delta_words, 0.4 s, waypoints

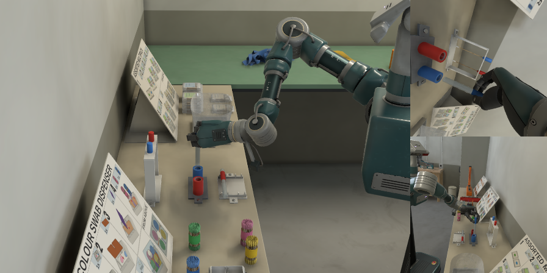R -11 686 1312, -41 35 85, -90 1 -44, 9, tips 15 35 125, 23 60 125, 6 59 125, -10 43 56, -22 42 51. Base. Camera 854, 1 46 89, 100 -1 0

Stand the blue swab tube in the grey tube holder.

R down 19 away 2 tipaway 0 close 9t501513496i499493498m500495498r500500500l500500500 B500500500
